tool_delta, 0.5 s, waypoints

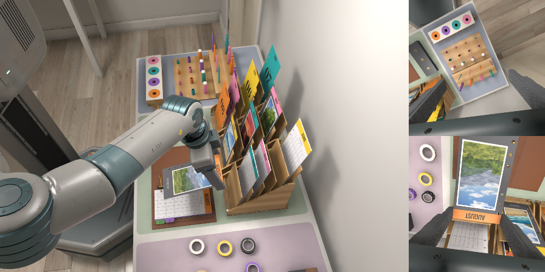R 1 742 407, 26 96 3, -11 0 99, 94. L -62 489 984, 0 100 0, 18 0 98, 128. Camera 909, -4 82 57, 100 5 0

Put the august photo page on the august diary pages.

R561483591500531500497 L500500500500500500500
